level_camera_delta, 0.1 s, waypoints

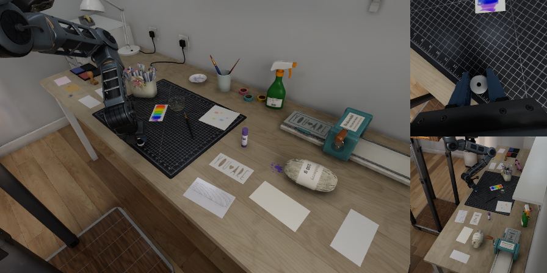R -304 598 665, -4 88 48, 100 0 7, 32. Camera 624, -4 67 74, 100 6 0

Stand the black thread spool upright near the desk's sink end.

R501499500500500500492
